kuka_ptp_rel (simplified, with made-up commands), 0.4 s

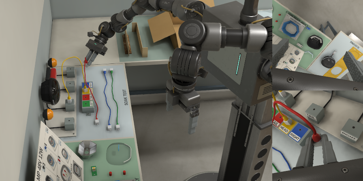R joints 37 82 -94 58 19 39 -96, 440 -722 114, 72 29 -63, 37 -93 0, 17. L joints 144 20 -135 84 -77 51 139, 539 275 538, 0 0 -100, 0 100 0, 110. Torso joints 858. Base. Camera 1126 1038 1397, -39 -68 -62, -87 48 1

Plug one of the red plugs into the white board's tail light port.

R: PTP_REL {A1 6.94, A2 -5.14, A3 0.01, A4 -2.54, A5 -8.69, A6 -1.87, A7 -3.48}
R: GRIP(0.0)
L: PTP_REL {A1 0.26, A2 0.17, A3 0.27, A4 0.50, A5 -0.06, A6 -0.11, A7 0.36}
